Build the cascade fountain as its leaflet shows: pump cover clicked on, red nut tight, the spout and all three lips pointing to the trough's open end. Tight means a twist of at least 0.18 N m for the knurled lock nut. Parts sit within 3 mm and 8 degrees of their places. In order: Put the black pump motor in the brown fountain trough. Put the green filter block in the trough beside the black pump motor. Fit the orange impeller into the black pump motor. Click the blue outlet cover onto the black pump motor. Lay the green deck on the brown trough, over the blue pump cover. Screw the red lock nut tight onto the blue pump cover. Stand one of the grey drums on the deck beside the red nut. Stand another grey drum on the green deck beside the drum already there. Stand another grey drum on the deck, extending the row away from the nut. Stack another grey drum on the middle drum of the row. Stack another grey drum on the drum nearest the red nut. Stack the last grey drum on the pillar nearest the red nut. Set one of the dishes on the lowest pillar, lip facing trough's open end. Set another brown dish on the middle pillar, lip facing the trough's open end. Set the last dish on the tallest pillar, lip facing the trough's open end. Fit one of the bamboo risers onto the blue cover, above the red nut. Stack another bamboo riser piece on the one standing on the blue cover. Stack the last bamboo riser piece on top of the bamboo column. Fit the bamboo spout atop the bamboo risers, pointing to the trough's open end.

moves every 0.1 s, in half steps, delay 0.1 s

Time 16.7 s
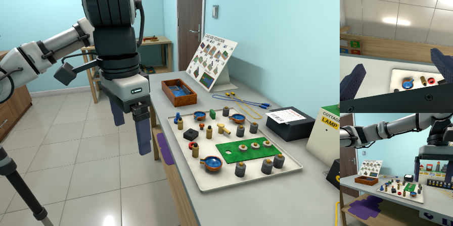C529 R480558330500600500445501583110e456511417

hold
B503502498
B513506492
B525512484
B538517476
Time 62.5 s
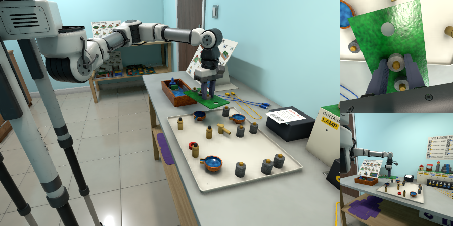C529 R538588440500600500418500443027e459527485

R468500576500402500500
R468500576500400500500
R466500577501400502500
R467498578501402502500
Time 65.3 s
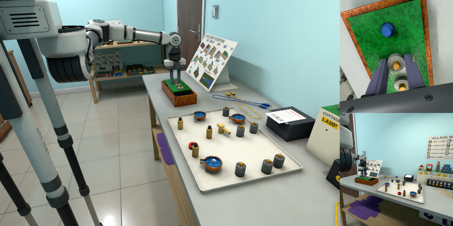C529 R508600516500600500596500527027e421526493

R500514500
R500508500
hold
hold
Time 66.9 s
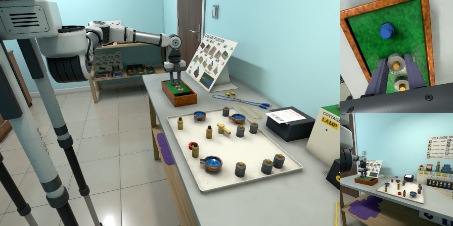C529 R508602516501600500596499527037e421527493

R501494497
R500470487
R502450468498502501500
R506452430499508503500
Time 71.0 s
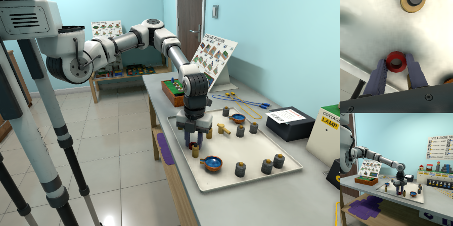C529 R519613390500600500590500456032e484526469

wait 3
R500464504
R498428514500496500500
R492416548500484500500
R489426586500470500500
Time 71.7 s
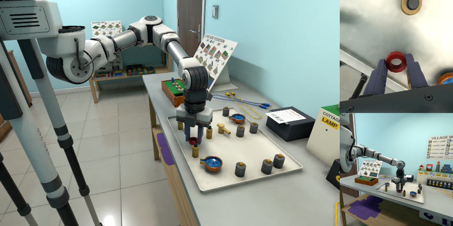C529 R519606391500600500590500457032e482522470

R487448613500460500500
R484470626501454502500e390482554
R484484630501450502500e390492547
R483490633500446500500
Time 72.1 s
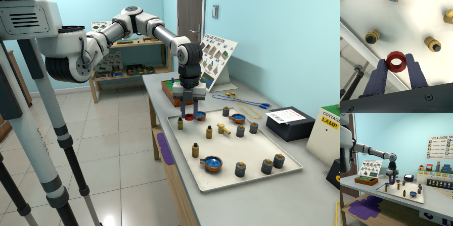C529 R517594413501600500598499482032e461515482

R483492633500442500500
R483490633501438502500
R484490630501436502500
R484492630502434499500
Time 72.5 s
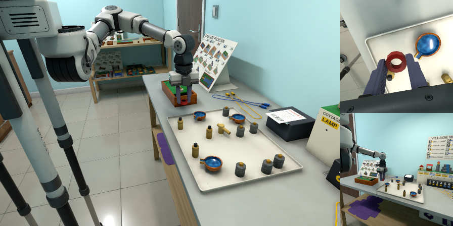C529 R514592445500600499595500530032e434512489

R485492632502434499500e435498503
R483490633501436502500e445500502
R482490631501436502500e460500500
R484490630502438499500
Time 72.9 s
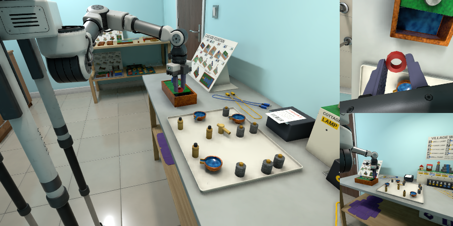C529 R511590473500600499570501571032e422512489

R484492630502440499500
R483492633502444499500
R485492632503448501500
R483494629501454502500
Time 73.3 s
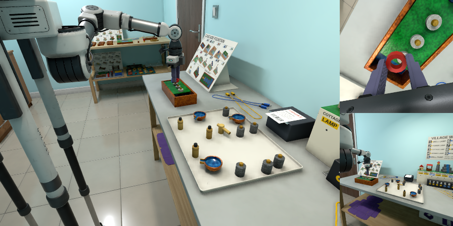C529 R507588501500600500534500594032e419513489

R487502618502462499500
R489512604502470499500
R492524571502480499500
R495532540500490500500
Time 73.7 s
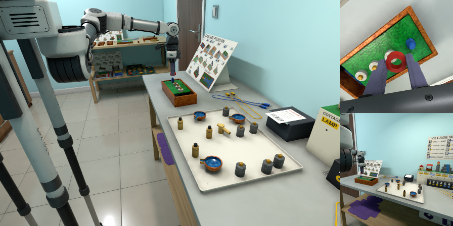C529 R505588523500600500509500600032e421516490

R499524516
R501508506503500501500
hold
R501500497500500500500
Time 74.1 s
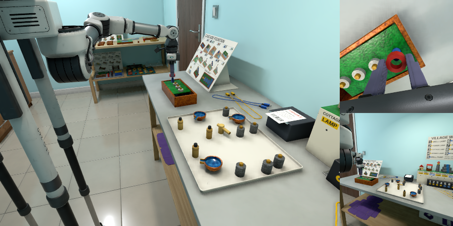C529 R505593529500600500505500600032e423519491

hold
R500502500
R500506500
R500512500
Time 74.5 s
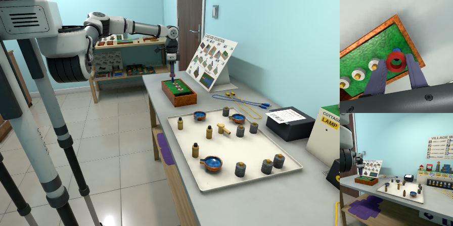C529 R505593529500600500504500600032e423519491

R502516499
R502516499
R500518500
R500518500
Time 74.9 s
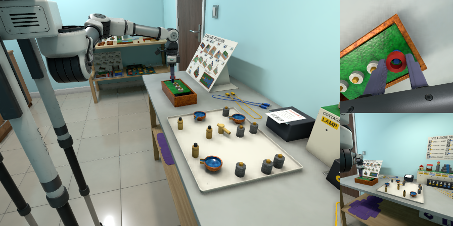C529 R505596528500600500504500600032e423520491

R500518500
R500516500
R500516500
R500510500
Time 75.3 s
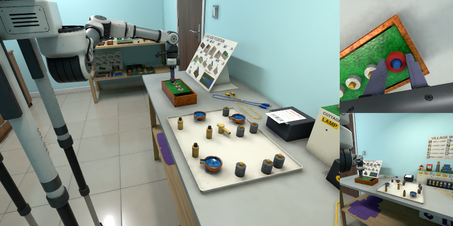C529 R505600528500600500504500600032e423522492

hold
hold
R500504500500548500500
R500504500500596500500
R500504500500616500500
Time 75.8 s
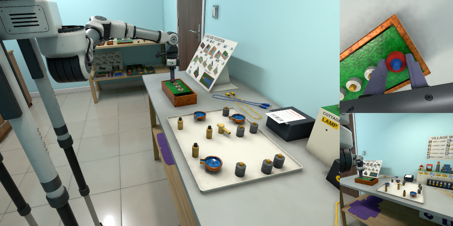C529 R505600528500600500527500596032e423524492

R500504500500618500500
R500504500500618500500e493524504
R500504500500618500500
R500504500500618500500
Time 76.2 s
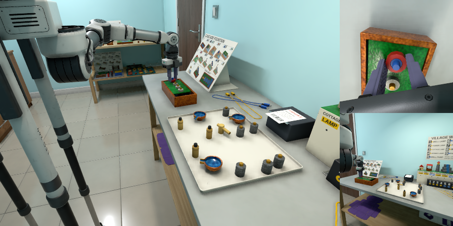C529 R505600528500600500590500543032e422527493

R500504500500618500500
R500504500500618500500
R500504500499618498500
R502504499498618501500
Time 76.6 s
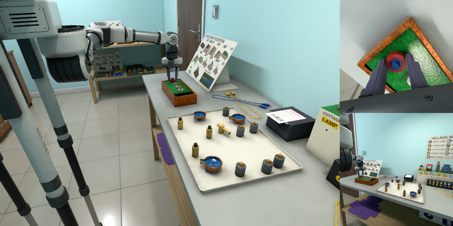C529 R505600528500600501592500460032e421529493

R502504499498620501500
R502504499500620500500
R502504499499618498500
R502504499497618499500
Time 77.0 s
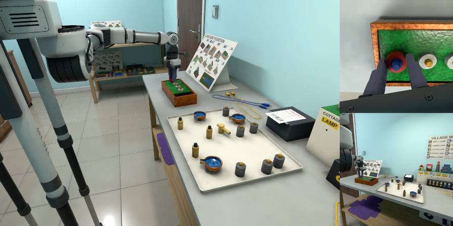C529 R505601529500600501540501408032e421531493

R502504499498618501500
R502504499500618500500
R502504499500620500500
R502504499498620501500
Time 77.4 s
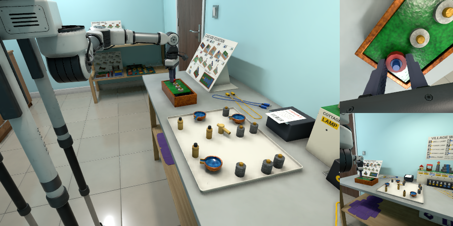C529 R505601529500600501447501415032e421533493

R502504499498618501500
R502502499498618501500
R499502498498618501500
R499502498500618500500
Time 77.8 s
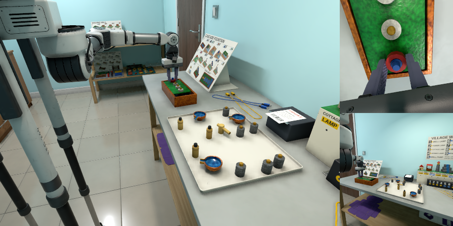C529 R505601529500600500403500474032e421534493

R499502498500620500500
R500502500498620501500
R500502500498610501510
R500502500500568500500
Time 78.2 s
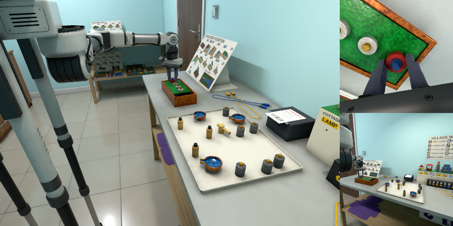C529 R505601529500600500424500565032e421535493

R500502500500526500500
hold
hold
hold
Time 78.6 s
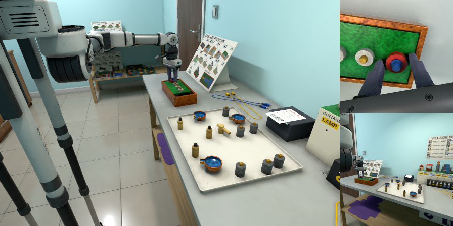C529 R505601529500600500439500580042e421535493

R500500500500492500500
R500500500500452500500
R500500500500408500500
R500498500500388500500
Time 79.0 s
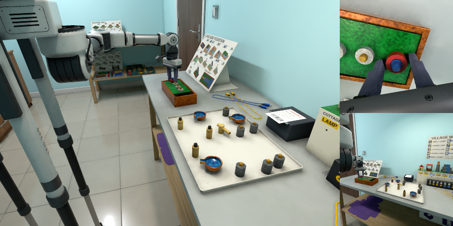C529 R505601529500600500429500570042e421535493

R500500500500384500500
R500500500501384502500e502498499
R500500500501384502500
R500498500500384500500
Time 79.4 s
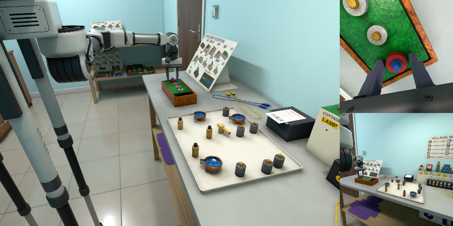C529 R505601528500600500400500494042e421534493

R500498500500382500500
R500500500500382500500
R502500499500384500500
R500500500502384499500
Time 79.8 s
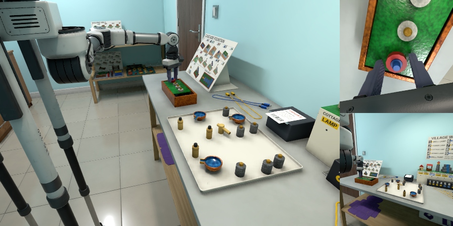C529 R505601529500600500448500414042e421532493

R500500500502384499500e498500501
R500500500500384500500
R500500500500384500500
R500500500500384500500
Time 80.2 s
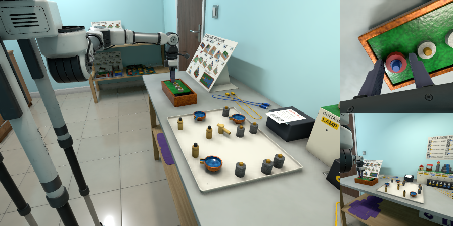C529 R505601528500600500520500402042e421532493

R500498500500384500500
R500500500500382500500
R500500500501382502500
R500500500501384502500
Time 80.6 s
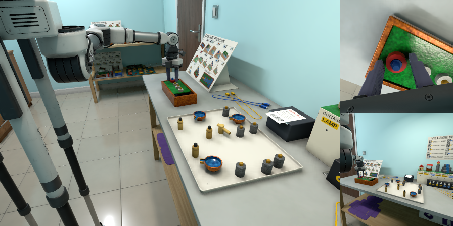C529 R505601528500600500592500461042e422529493

R500500500500392500500
R500500500500432500500
R500500500500474500500
hold
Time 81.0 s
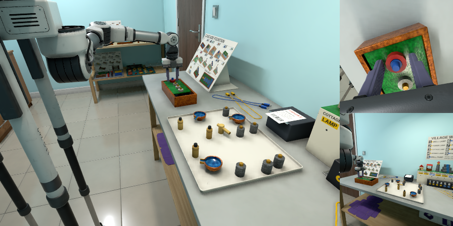C529 R505601528500600500598500522042e422528493

hold
R500500500500454500500
R500500500502414499478
R500498500502432499500
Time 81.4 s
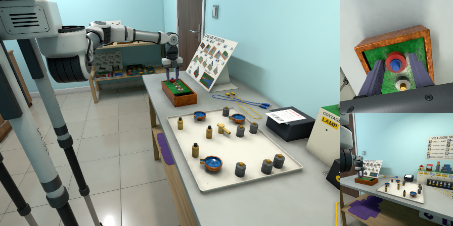C529 R505601528500600500594500535042e422527493

R498500501500474500500
R500500500
hold
hold
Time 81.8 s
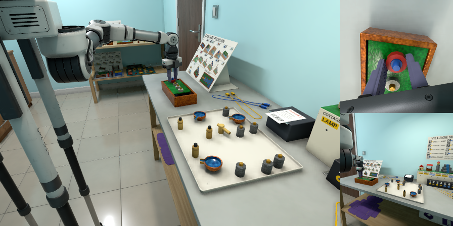C529 R505601528500600500579500561032e422526493

hold
hold
R500500500500548500500
R500500500500594500500
R500500500498614501500
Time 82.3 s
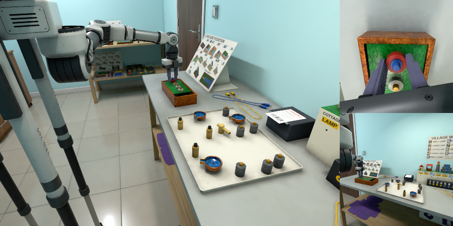C529 R505601528500600500595500532032e422527493

R500502500498616501500
R502502499500618500500
R500502500499618498500
R500502500499616498500
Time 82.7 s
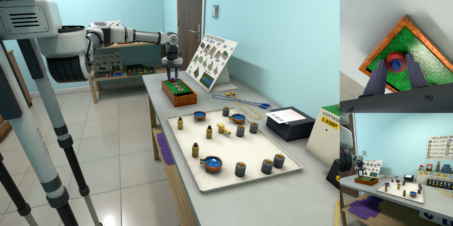C529 R505601528500600500586500449032e422529493

R500502500500616500500
R502502499500616500500
R502502499500616500500
R500502500500618500500
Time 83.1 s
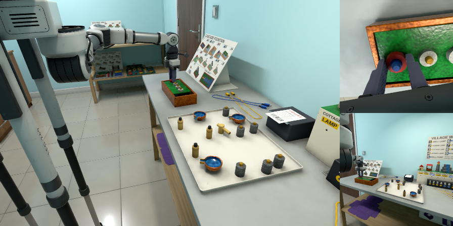C529 R505601528500600500518500402032e421531493

R500502500500618500500
R500502500498616501500
R500502500498616501500
R502502499500616500500
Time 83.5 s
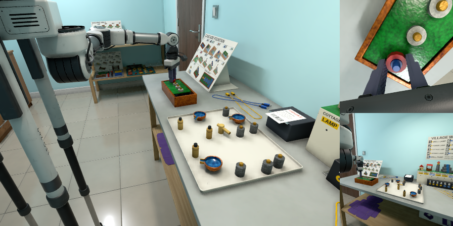C529 R505601528500600500446500416032e421532493

R502502499500616500500
R500504500500618500500
R500504500497618499500
R500504500497616499500
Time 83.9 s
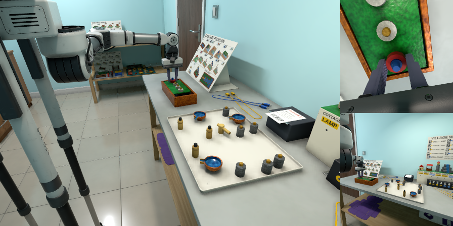C529 R505601528500600500401500486032e421534493

R502504499500616500500
R502504499500618500500
R502504499500610500510
R502504499500568500500
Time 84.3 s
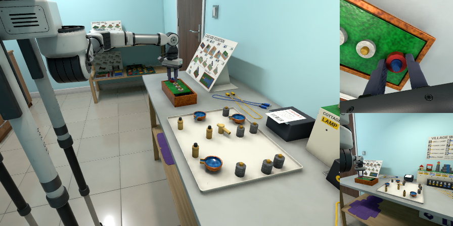C529 R505601528500600500430500572032e421535493

R502504499500526500500
hold
R498500501500492500500
R498498501500452500500
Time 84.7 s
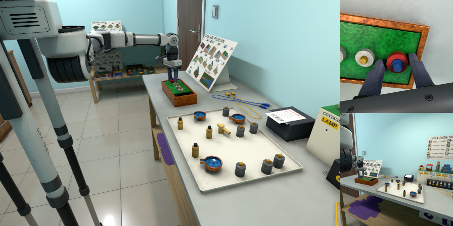C529 R505602528500600501438500578042e421535493

R500498500500408500500
R500500500500388500500
R500500500500384500500e500502500
R500498500500382500500
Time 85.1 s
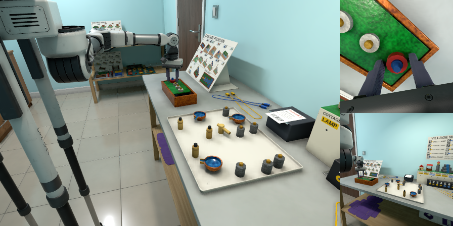C529 R505601528500600500401500515042e421535493

R500498500500382500500
R500500500502384499500
R500500500502384499500
R500498500500384500500
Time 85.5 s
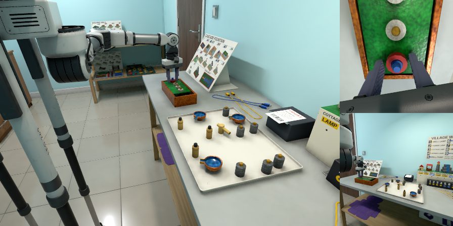C529 R505601528500600500424500435042e421534493

R500498500500384500500
R500500500500384500500
R500500500500384500500
R500500500500384500500
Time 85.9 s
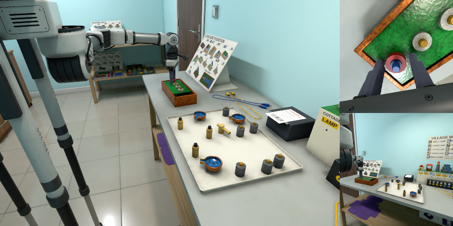C529 R505601528500600500499500400042e421532493

R500498500500384500500
R500498500500382500500
R500500500503382501500e500498500
R500500500503384501500
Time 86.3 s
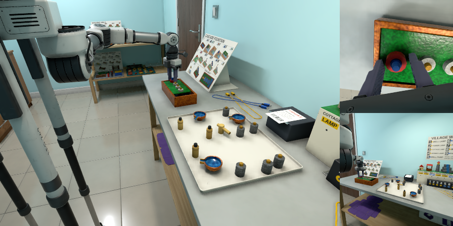C529 R505601528500600500575500434042e421530493

R500500500500384500500
R500498500500384500500
R500500500500384500500
R500500500500384500500
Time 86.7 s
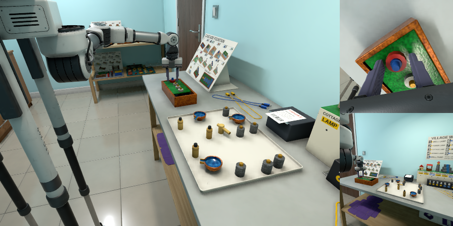C529 R505601528500600500599500513042e422529493

R500500500500390500478
R500498500500430500500
R500500500500474500500
R500500500
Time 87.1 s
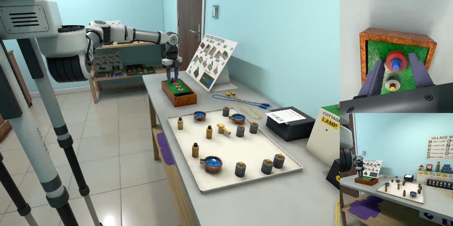C529 R505601528500600500579500561033e422527493

hold
hold
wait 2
R500500500500548500500
R500500500500596500500
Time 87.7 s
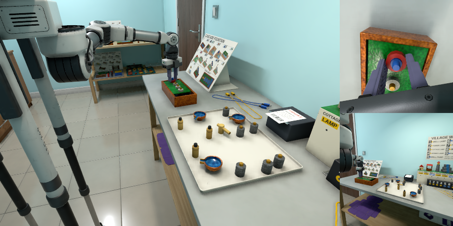C529 R505601528500600500586500551032e422527493

R500500500500616500500
R500500500500616500500
R500502500500616500500
R500502500499616498500
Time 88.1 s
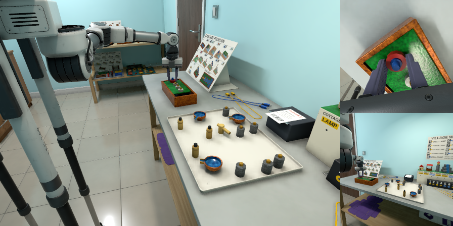C529 R505601528500600500595500469032e422529493

R500502500499616498500
R503502501500616500500
R502502499500618500500
R502502499499618498500
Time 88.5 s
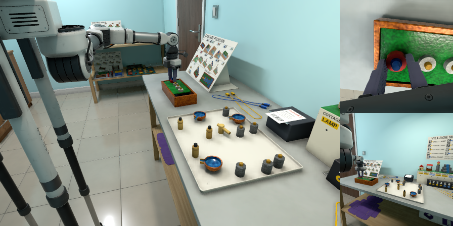C529 R504601528500600500548500412032e421531493

R502502499497616499500
R502502499498616501500
R502502499500616500500
R500502500499618498500
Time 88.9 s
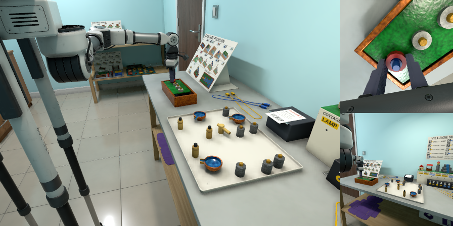C529 R505601528500600501465500406032e421532493

R500502500497618499500
R502502499498616501500
R502502499500616500500
R500502500498616501500
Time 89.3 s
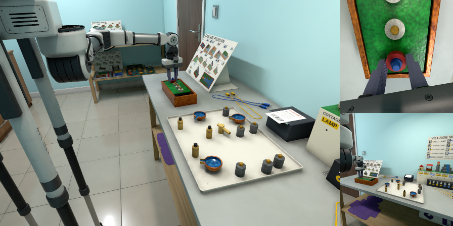C529 R505601529500600501403500475032e421534493

R499502498498616501500
R499502498500618500500
R499502498500618500500
R500502500498608501510
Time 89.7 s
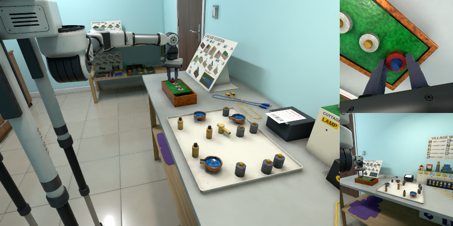C529 R505601528501600501412500548032e420535493

R500502500498568501500
R500502500500526500500
hold
R500500500
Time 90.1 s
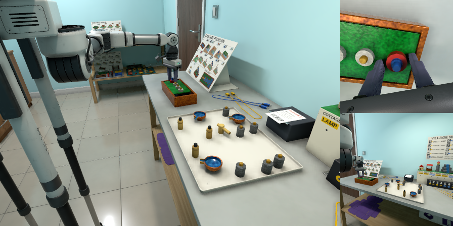C529 R505601528501600500439500579042e421535493

hold
R500500500500492500500
R500500500500452500500
R500500500500410500500
R500498500500388500500
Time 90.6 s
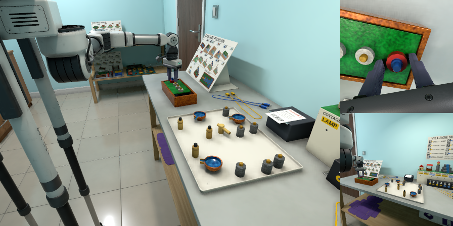C529 R505601528500600500428500570042e421535493

R500498500500384500500e503502501
R500500500500384500500
R500500500500384500500
R500500500500382500500
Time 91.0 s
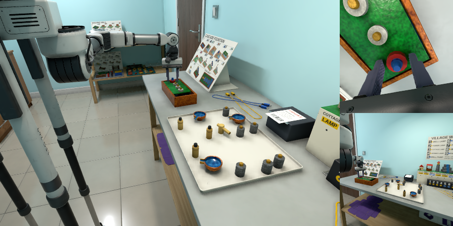C529 R505601528500600500400500494042e421535493

R500500500500382500500
R500500500500384500500
R500498500500384500500
R500498500500384500500
